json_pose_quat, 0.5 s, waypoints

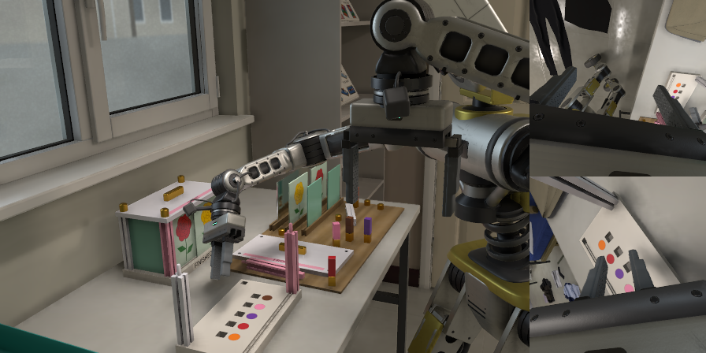R 542 -176 114, 24 59 -77, 40 -78 -48, 32. L 380 301 413, 0 0 -100, 71 -71 0, 110. Base. Camera 686 859 626, -23 -93 -28, -97 25 -4
{"right": {"position": [0.542, -0.176, 0.114], "rotation": [0.289, -0.927, -0.161, -0.178], "gripper": 0.032}, "left": {"position": [0.380, 0.301, 0.413], "rotation": [0.001, -0.923, -0.384, 0.001], "gripper": 0.110}, "base": [0.000, 0.000, 0.000]}

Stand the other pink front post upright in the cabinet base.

{"right": {"position": [0.478, -0.241, 0.097], "rotation": [0.279, -0.959, 0.051, 0.021]}}
